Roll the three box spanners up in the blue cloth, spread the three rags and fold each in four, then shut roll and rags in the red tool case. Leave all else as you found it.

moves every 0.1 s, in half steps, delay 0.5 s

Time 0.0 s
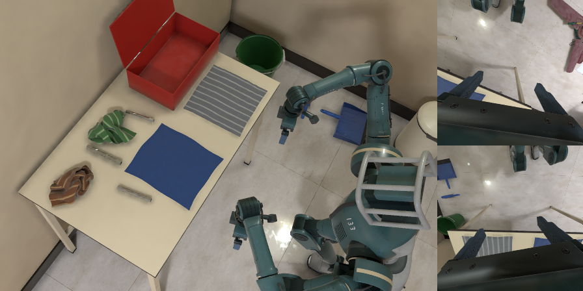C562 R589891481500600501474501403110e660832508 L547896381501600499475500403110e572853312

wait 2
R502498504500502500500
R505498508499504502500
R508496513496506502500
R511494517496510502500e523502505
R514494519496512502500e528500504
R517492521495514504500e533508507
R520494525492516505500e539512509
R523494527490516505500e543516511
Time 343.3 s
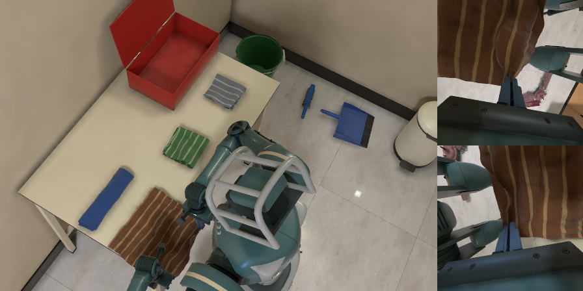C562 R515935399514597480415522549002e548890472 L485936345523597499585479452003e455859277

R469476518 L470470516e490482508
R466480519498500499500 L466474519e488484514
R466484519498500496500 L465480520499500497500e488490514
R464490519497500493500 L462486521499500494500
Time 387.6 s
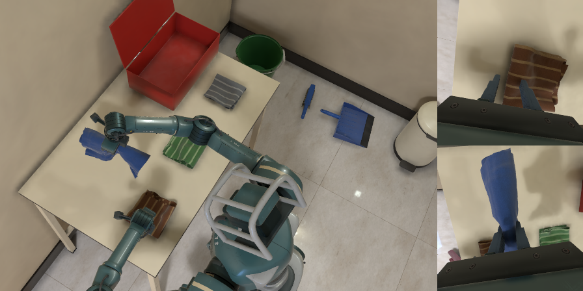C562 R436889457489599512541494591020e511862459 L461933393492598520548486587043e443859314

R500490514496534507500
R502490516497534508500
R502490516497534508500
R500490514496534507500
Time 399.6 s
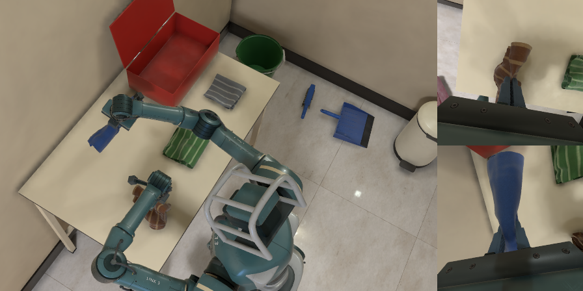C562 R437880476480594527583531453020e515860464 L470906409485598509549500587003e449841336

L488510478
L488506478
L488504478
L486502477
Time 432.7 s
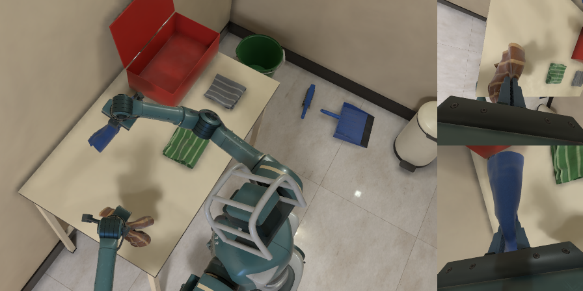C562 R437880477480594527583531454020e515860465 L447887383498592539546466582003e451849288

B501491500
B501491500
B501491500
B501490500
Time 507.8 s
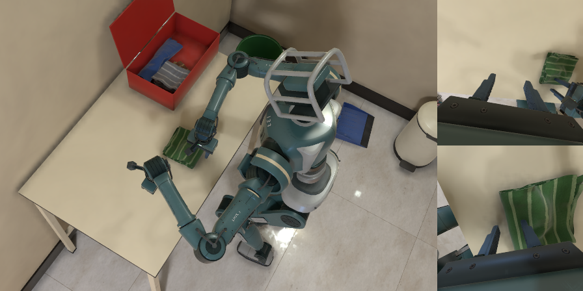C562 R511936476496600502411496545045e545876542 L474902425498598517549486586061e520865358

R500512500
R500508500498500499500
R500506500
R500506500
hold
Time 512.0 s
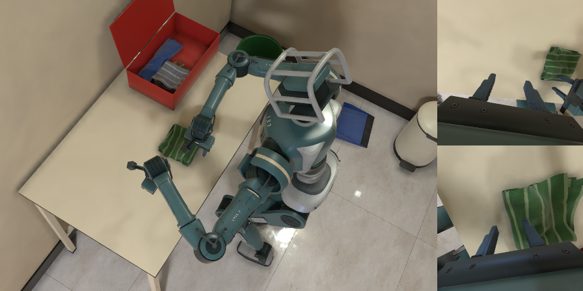C562 R508934478497600502411496545052e545875542 L474902425498598517549486586061e520865358

R488500507
R491506506
R496512502
R499516502
R500518500
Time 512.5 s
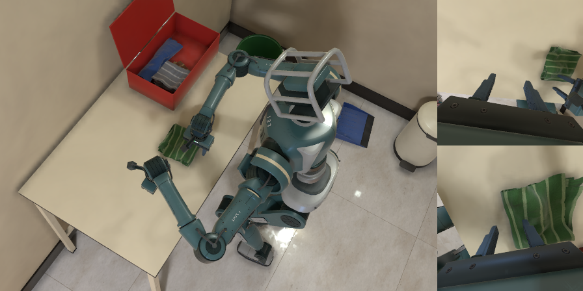C562 R507933479497600502411496546049e545875542 L474902425498598517549486586061e520865358

R500518500
R500512500
hold
hold
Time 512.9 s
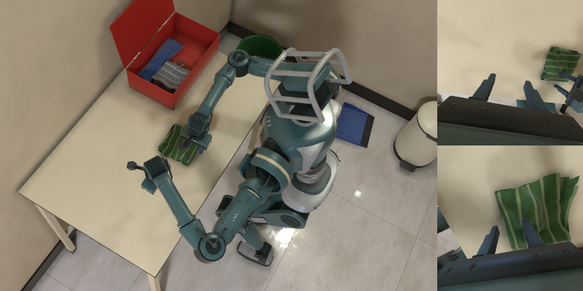C562 R505934480497600502411496546049e545875543 L474902425498598517549486586061e520865358

hold
R500502500
R500506500
R500508500
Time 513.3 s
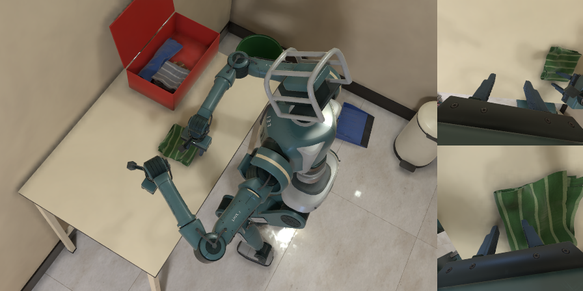C562 R505938480497600502411496546049e545877542 L474902425498598517549486586061e520865358

R501508498
R500508500
R500510500498500499500
hold
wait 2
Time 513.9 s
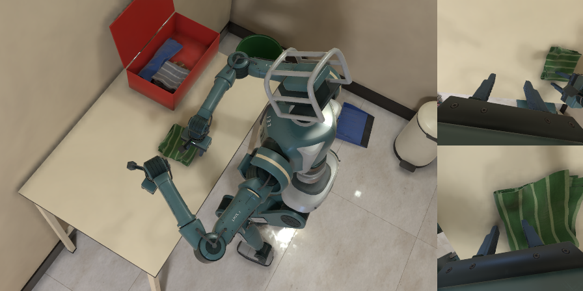C562 R505939480497600502411496546049e545877542 L474902425498598517549486586061e520865358

R500508500
hold
hold
hold
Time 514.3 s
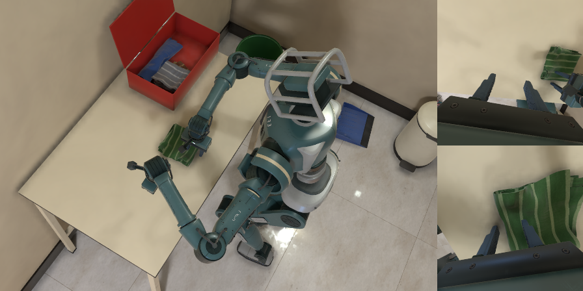C562 R505939480496600502411496546049e545878542 L474902425497598517549486586061e520865358

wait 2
R500506500498500499494
R497508501
R494508501498500499489
R496508502
R496508502499500497494
R493508503
R496508502500500500494
R495508504
R495508504502500501494
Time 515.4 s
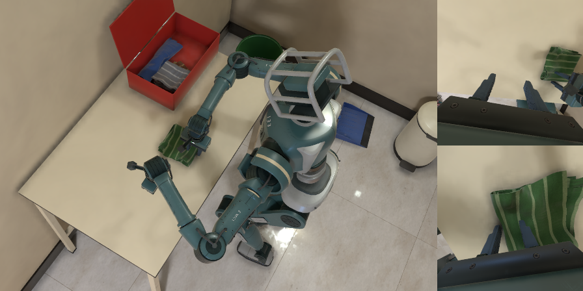C562 R504939481496600501411496546037e545878543 L474902425497598517549486586061e520865358

R494508506
R495508504502500501495
R495508504
R495508504502500501494
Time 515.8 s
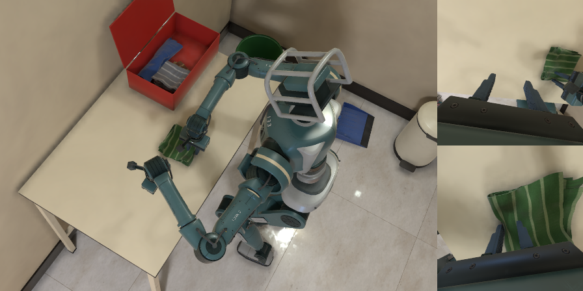C562 R503939481496600502411495546026e545877542 L474902425497598517549486586061e520865358

R492508505501500503500
R494508506502500504493
R494508506502500504493
R497508505502502504500
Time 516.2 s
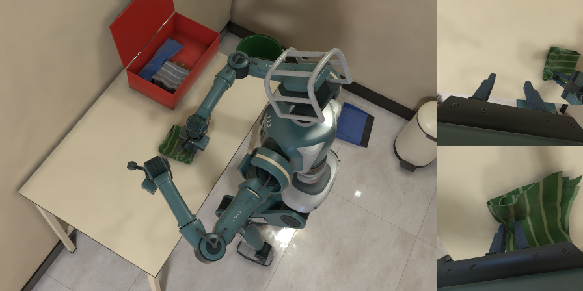C562 R502939482494600503411494546018e545877542 L474902425497598517549486586061e520865358

R497508505502502504500
R498510503503500502500
R498508503502500501490
hold
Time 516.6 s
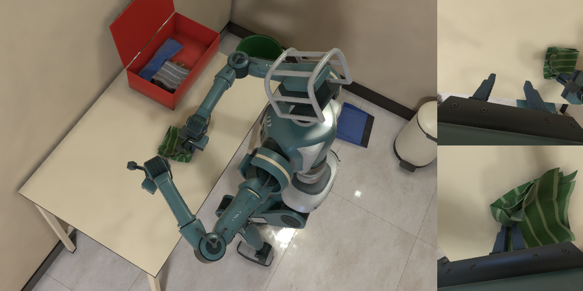C562 R501939482492600503412492546006e545877542 L474902425497598517549486586061e520865358

hold
hold
hold
hold
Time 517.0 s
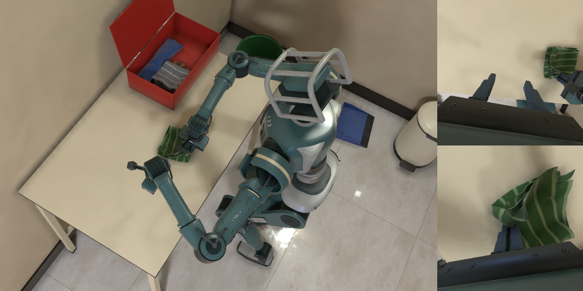C562 R501939482489599505412488546006e545876542 L474902425497598517549486586061e520865358

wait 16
R500496500
R502492501501500498500
R502490501
R502486501
R502482501
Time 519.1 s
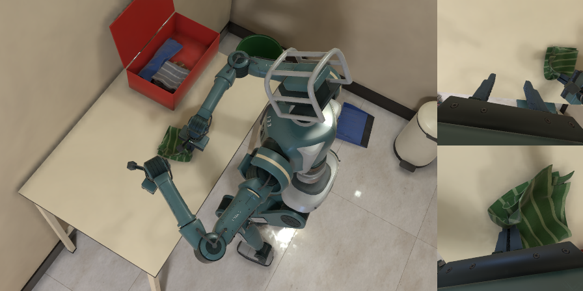C562 R501939482489599505412488546003e545876542 L474902425497598517549486586061e520865358

R500480500501500498500
R500480500
R501482498
L500500500
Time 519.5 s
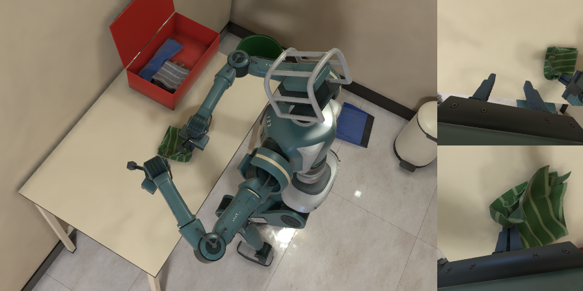C562 R501937482489599505412488546003e545875542 L474902425498598517549486586061e520866358

R500498500
hold
hold
R500496500 L498506506506512506500
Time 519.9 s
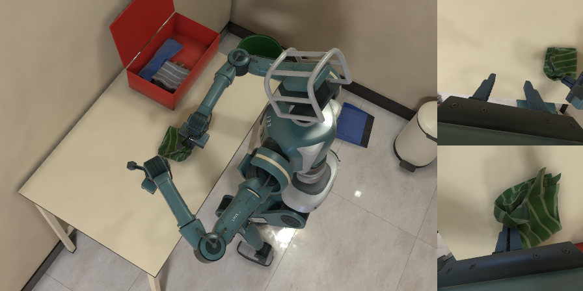C562 R501933482490599506412489546003e545873542 L474902425498598517549486586061e520865358

R499494502 L498510513510524514503
R499494502 L497512515512528518500
R500494500 L496512517512528518500
R498492499 L497514515512528518500
R497492501 L499512516512528518500
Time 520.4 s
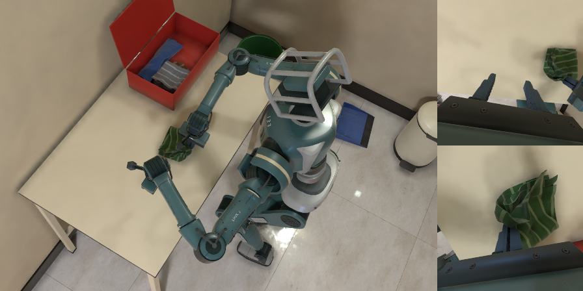C562 R501931482490599506412489546003e545872542 L474902425498598517549486586061e520865358

R499492502 L499512516513528516500
R499494502 L499512516512528515504
R496494502 L500512514511528517500
R496494502 L499510516512528518500
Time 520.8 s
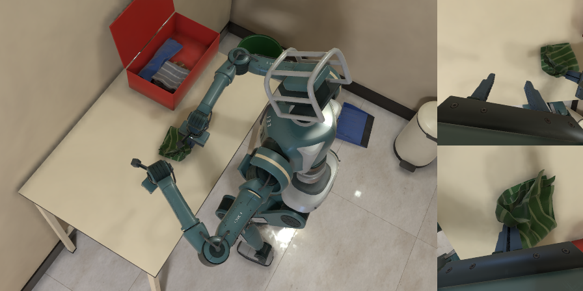C562 R501930483490599506412489546003e545871543 L474905428491596527566486574064e523867355

R497494501498502499500 L499510516513528516500
R496494502 L499512516513528516503
R496494502 L501512517515528514500
R496494502 L504512519514528512500
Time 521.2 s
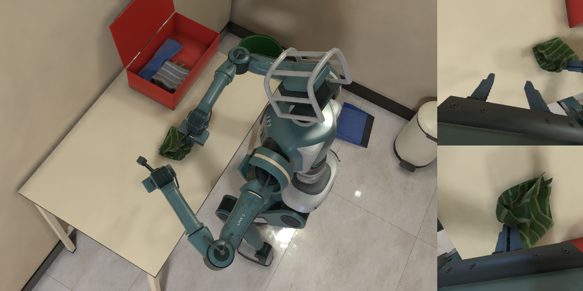C562 R501928483490599506412489546003e545871543 L473907432486591539582489556068e527869353

R499494502 L506514523517528507500
R499494502499500497500 L508514524522528500503
R497494501 L508514524521526497500
R497494501 L508512524521526497500
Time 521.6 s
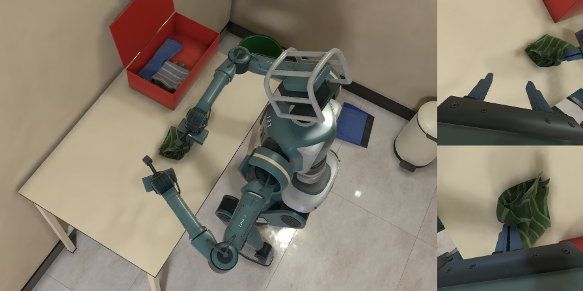C562 R500927483491599505412490546003e545870543 L473910435484585551593496536071e531871352

R497494501 L510512525523528498500
R496494502 L511512527523528498500
R496494502498500499500 L510512525521526497500
R496494502 L511512524521526497504
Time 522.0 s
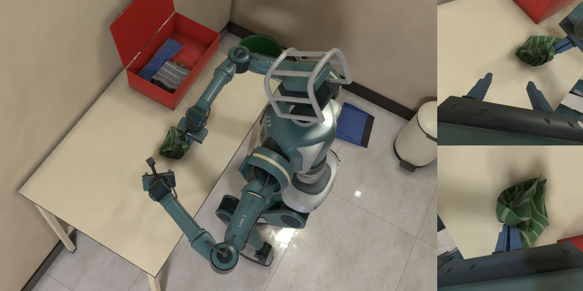C562 R499926484491600505412490547003e545869543 L475913440493576564599496515074e531871352

R496494502 L511514524523528498500
R496494502 L511512524522528500500
R496494502501500498500 L511512524520528499500
R498494503 L511512524521528497500e453492536
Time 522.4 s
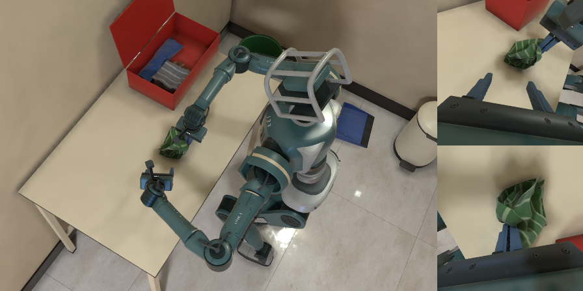C562 R499924484492600505412491546003e545869543 L477916446509564576600494493074e526870354

R496496502498500499500e499496502 L510512521523526498500e452492540
R496496502498500499500e499502502 L510510521522524500503
L506506513513516499500e472504525
L502502504e489498510
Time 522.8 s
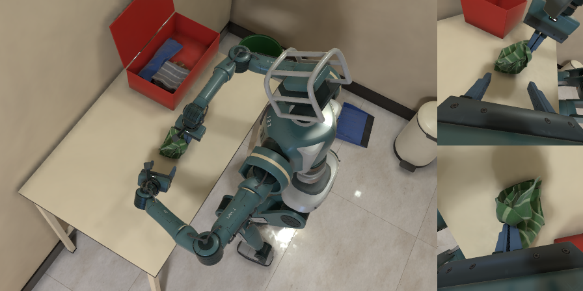C562 R498923484492600504412491547003e545868543 L479918451527550582596495472078e518868359

Le500496500
hold
hold
hold
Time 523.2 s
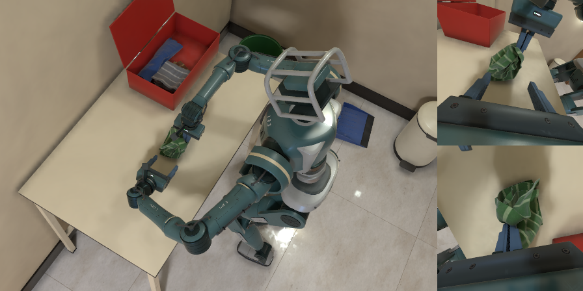C562 R497922485493600503412493547003e545868543 L481921456544536582588500453081e508868367

hold
hold
L509498508504500498488
L516498515507500497476
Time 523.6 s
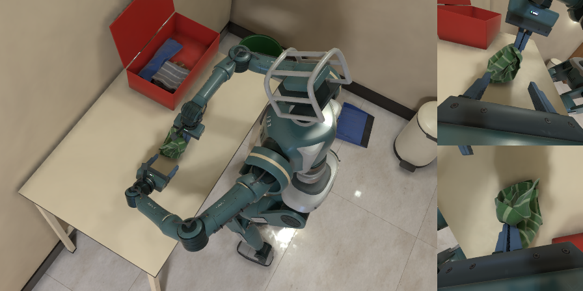C562 R497922485493600504412493546003e545868542 L482921456546534582587500451081e507868369

L518498519508500495500
L520496520508500495478
L520496520508500495500
L518498519508500495500
L515500522
L515502522
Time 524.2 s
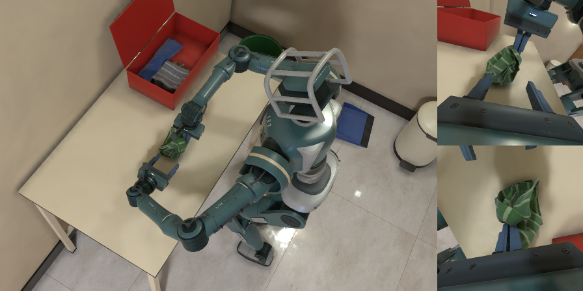C562 R497922485493600504412493546003e545868542 L483921458547532583587500451067e507868369

L515504522
L515506522
L514506523e488494511
L512504525
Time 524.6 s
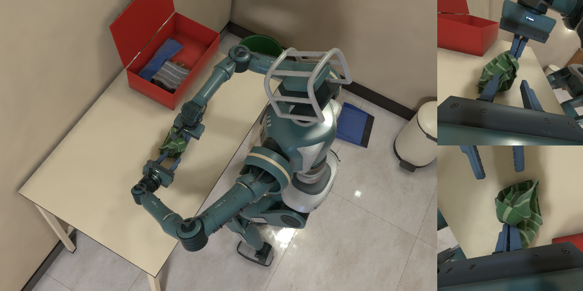C562 R497922485493600504412493546003e545868542 L488920463548525584587500451045e506869369

L512504525
L513506520
L507502512502500501500
L502500504
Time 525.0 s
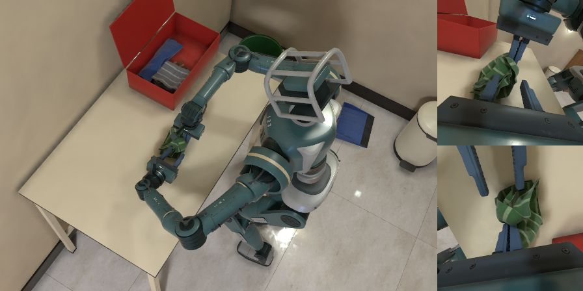C562 R497922485493600504412493546003e545868542 L491921467548524584587500451045e505870371

hold
hold
L500500500500500500488
hold
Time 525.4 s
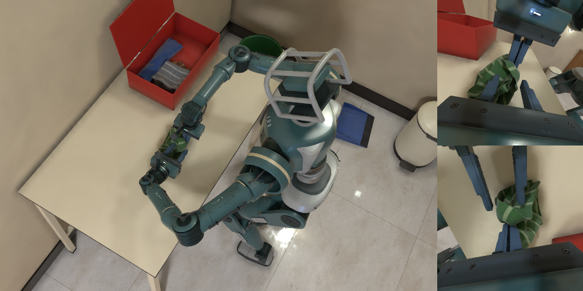C562 R497922485493600504412493546003e545868542 L494922473548524584587500451045e503869373

hold
hold
L500500500500500500488
hold
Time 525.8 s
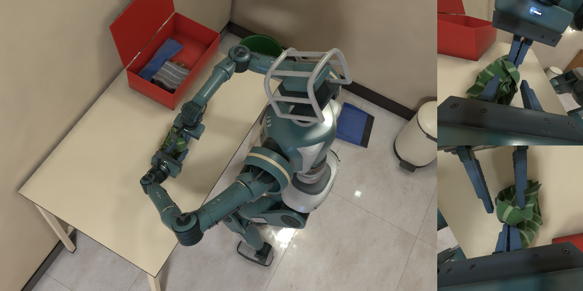C562 R497922485493600504412493546003e545868542 L494922473548524585587500451045e503869374

hold
hold
hold
hold
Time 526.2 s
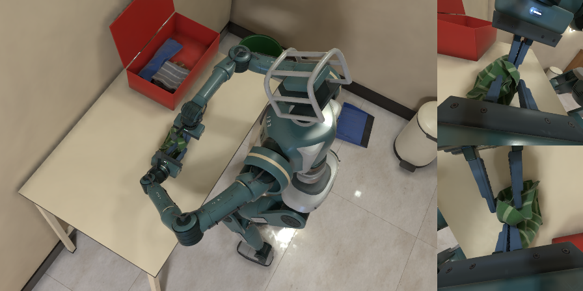C562 R497922485493600504412493546003e545868542 L494922473548524585587500451029e503869374

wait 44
L500500500500500500490
hold
hold
L500500500500500500497
hold
L500500500500500500503
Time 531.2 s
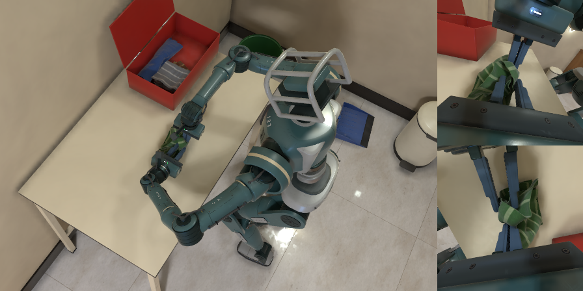C562 R497922485493600504412493546003e545868542 L494922473548524585587500451021e503869374

L500500500500500500495
L500500500500500500495
hold
hold
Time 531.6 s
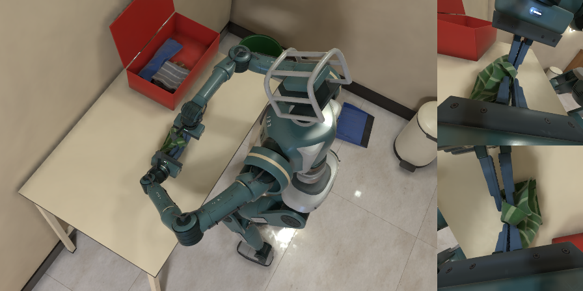C562 R497922485493600504412493546003e545868542 L494922473548524585587500451007e503869374

hold
hold
hold
hold
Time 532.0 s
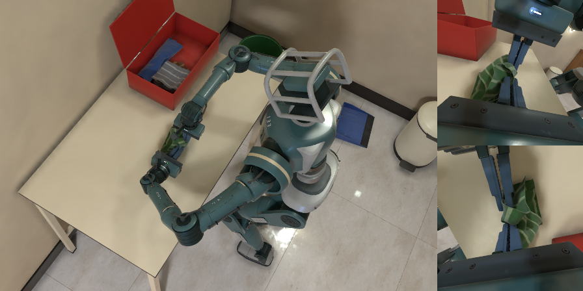C562 R497922485493600504412493547003e545868542 L494922473548524585587500451004e503869374

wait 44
R500500500500500500511
hold
hold
hold
R500500500500500500516
hold
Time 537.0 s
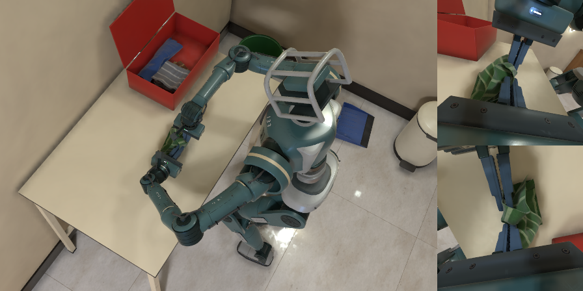C562 R497922485493600504412493547003e545868542 L494922473548524585587500451004e503869374

hold
hold
R500500500500500500516
hold
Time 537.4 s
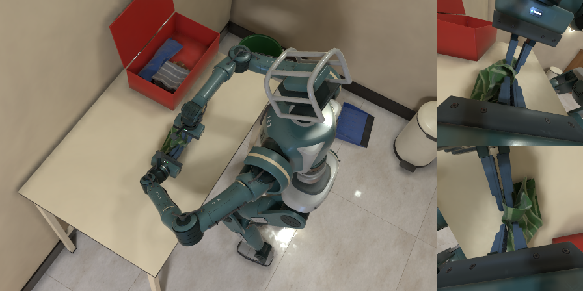C562 R497922485493600504412493547018e545868542 L494922473548524585587500451004e503869374

hold
hold
hold
hold
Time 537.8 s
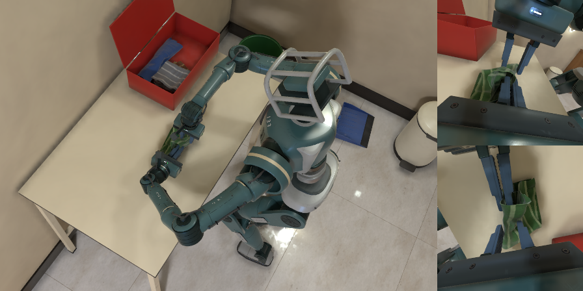C562 R497922485493600504412493546034e545868542 L494922473548524585587500451004e503869374

hold
R503500499497504505504
R503500499493510510508
R504500501490512512500 L500500500
R504500498490510512503
R503502499491510513500
R503504499491512513500
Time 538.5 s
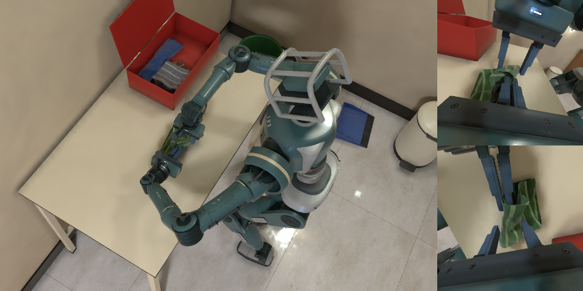C562 R497922485493600504412493546046e545868542 L494922473548524585587500451004e503869374

R501506498492510512500
R498508499492510509500
R498512499492508509500
R498516499493508510500
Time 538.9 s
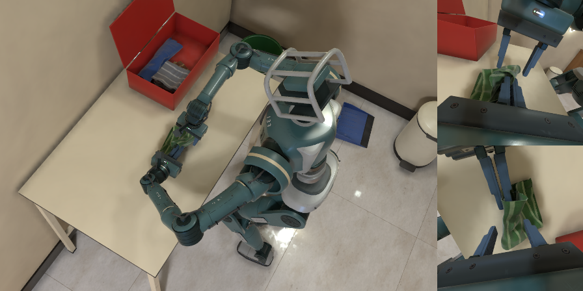C562 R498922485485599498416488554057e546869548 L494922473548524585587500451004e503869374

R497516498495508508500
R497514498493506507500
R498508499495504504500
R500502500499502502500
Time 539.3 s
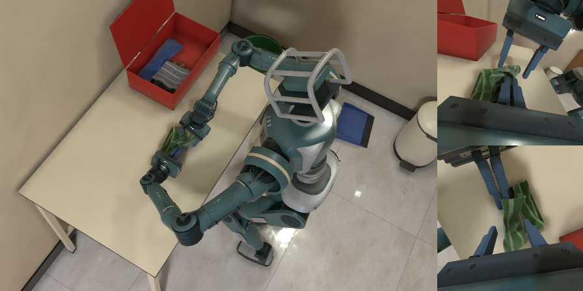C562 R498923484475597494423484561057e548870552 L494922473548524585587500451004e503869374

hold
hold
R500500500500500500487
hold
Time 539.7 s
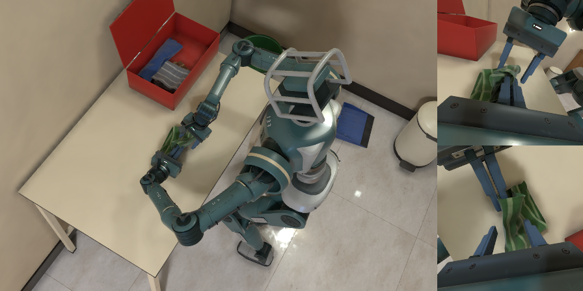C562 R497926484468594491427482566057e549873555 L494922473548524585587500451004e503869374

hold
hold
R500500500500500500486
hold
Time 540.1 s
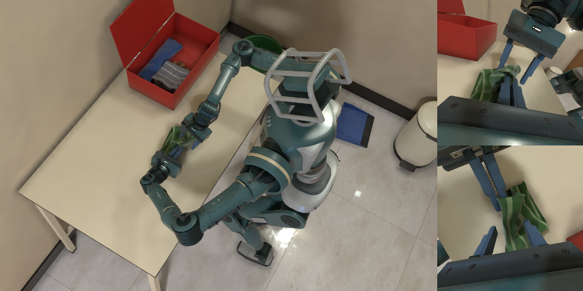C562 R497927484468594491428482567057e550874555 L494922473548524585587500451004e503869374

hold
hold
R500500500500500500487
hold
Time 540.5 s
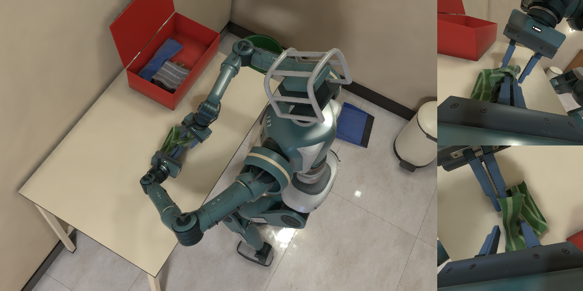C562 R497927484468594491428482567044e550874555 L494922473548524585587500451004e503869374

hold
hold
R500500500500500500491
hold
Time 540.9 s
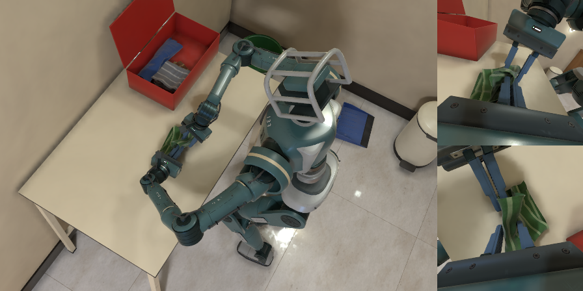C562 R497927484468594491428482567030e550874555 L494922473548524585587500451004e503869374

hold
hold
R500500500500500500495
hold
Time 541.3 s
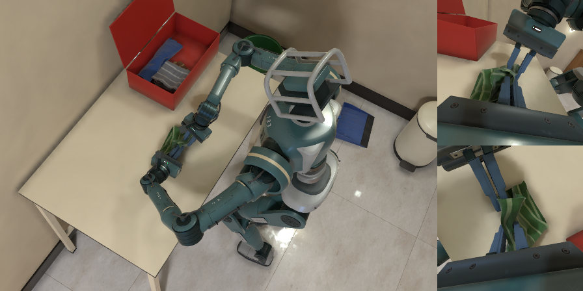C562 R497927484468594491428482567017e550874555 L494922473548524585587500451004e503869374

hold
hold
hold
L500500500
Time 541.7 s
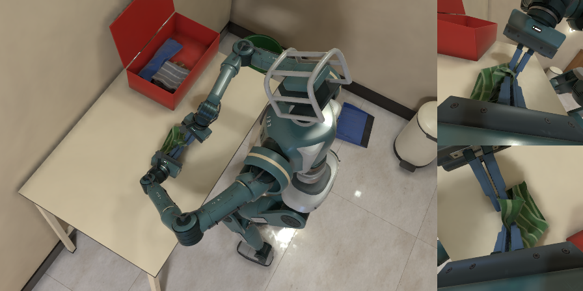C562 R497927484468594491428482567006e550874555 L494922473548524585587500451004e503869374

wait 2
L500500500498500499510
L498498499498500499517
L496498495
L493496488500498500508
L489494481
L486492477
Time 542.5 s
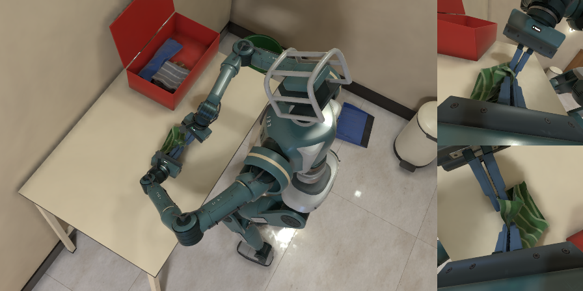C562 R497927484468594491428482567003e550874555 L494922473548524584587500451004e503869374

L485492476
L486494474500500500504
L485492471
L481490466500502500510
